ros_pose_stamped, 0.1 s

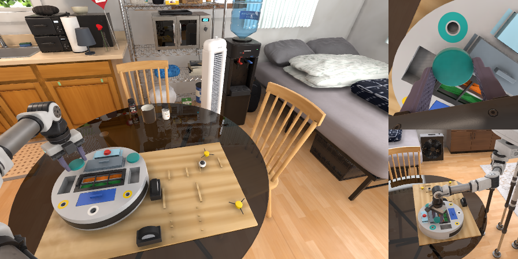R 849 211 137, 0 -1 -100, 57 -82 1, 52. Base. Camera 250 -32 656, 73 -30 -61, -37 -93 0
pose: {position: {x: 0.8486, y: 0.2113, z: 0.1366}, orientation: {x: 0.955, y: 0.297, z: -0.003, w: 0.006}}
gripper: {position: 0.0522}
base: {forward: 0.0000, left: 0.0000, turn_left: 0.000}

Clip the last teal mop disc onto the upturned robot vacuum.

pose: {position: {x: 0.8810, y: 0.2250, z: 0.1236}, orientation: {x: 0.955, y: 0.298, z: 0.002, w: 0.002}}
gripper: {position: 0.0424}
